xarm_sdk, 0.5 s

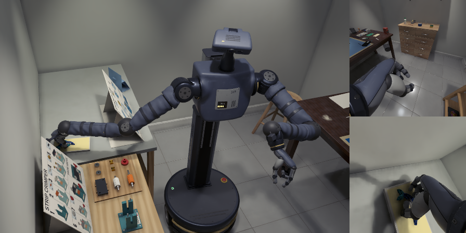R -66 -860 8, -8 10 -99, -80 -60 0, 19, tips 16 23 106, 17 70 107, 6 44 74, -10 41 66, -21 39 60. L 598 66 257, 43 -38 -81, -67 -74 0, 9, tips 15 -29 124, 15 -65 125, 7 -43 74, -10 -40 66, -21 -39 60. Base. Camera 1327 -605 1257, -76 21 -62, 23 97 5
right.set_servo_cartesian([-65.6, -860.4, 8.1, 179.8, 7.4, -52.9])
right.set_gripper_position(166)
right.move_thumb(16.3, 22.9, 106.1)
right.move_index(17.1, 69.8, 107.0)
right.move_middle(6.3, 43.5, 74.0)
right.move_ring(-9.8, 40.5, 65.8)
right.move_little(-21.2, 39.2, 59.7)
left.set_servo_cartesian([598.1, 65.7, 257.4, -179.7, -35.4, -42.2])
left.set_gripper_position(84)
left.move_thumb(15.4, -29.4, 124.2)
left.move_index(15.2, -64.6, 125.5)
left.move_middle(6.6, -43.1, 74.3)
left.move_ring(-9.6, -40.2, 65.8)
left.move_little(-21.2, -38.9, 59.6)
base.move(0.0, 0.0, 0.0)

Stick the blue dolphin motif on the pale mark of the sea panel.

right.set_servo_cartesian([-65.2, -860.4, 6.7, 180.0, 7.4, -52.8])
right.set_gripper_position(81)
right.move_thumb(17.0, 28.7, 106.1)
right.move_index(17.4, 61.5, 107.3)
right.move_middle(5.6, 43.5, 74.0)
right.move_ring(-9.9, 40.7, 65.0)
right.move_little(-20.6, 39.5, 59.1)
left.set_servo_cartesian([598.1, 65.4, 257.5, -179.7, -35.4, -42.2])
left.set_gripper_position(86)
left.move_thumb(15.4, -29.5, 124.2)
left.move_index(15.7, -64.5, 125.4)
left.move_middle(6.5, -43.3, 73.7)
left.move_ring(-9.7, -40.2, 65.9)
left.move_little(-20.9, -38.9, 59.6)
base.move(0.1, 0.0, 0.0)
